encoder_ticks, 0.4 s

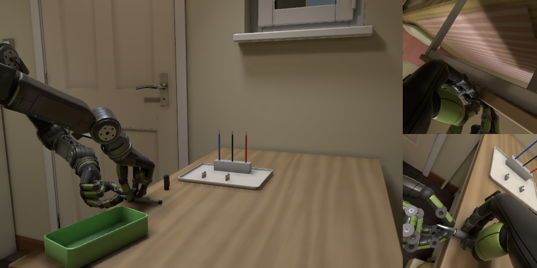R joints 86 0 -119 59 -54 30 144, 526 113 14, -1 0 -100, 24 97 0, 5, tips 13 34 124, 21 54 125, 4 55 124, -11 43 56, -22 42 51. L joints 3 37 -35 107 43 -16 -130, 484 116 7, 99 -17 1, 13 83 54, 2, tips 15 -37 124, 24 -53 125, 6 -54 125, -10 -42 59, -21 -40 53. Torso joints 368. Base. Camera 929 -667 317, -27 95 -17, 96 27 -2
3028,2051,698,2718,1434,2393,3686,5,13,34,124,21,54,125,4,55,124,-11,43,56,-22,42,51,2083,2465,1645,3268,2535,1866,571,2,15,-37,124,24,-53,125,6,-54,125,-10,-42,59,-21,-40,53,368,0,0,2048

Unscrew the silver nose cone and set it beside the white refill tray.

3012,2050,698,2708,1433,2392,3674,0,19,66,110,21,39,119,5,43,118,-11,43,56,-22,42,51,2302,2594,1290,3166,2673,2261,813,0,16,-43,122,23,-51,124,6,-53,124,-10,-43,58,-21,-41,53,369,0,0,2048
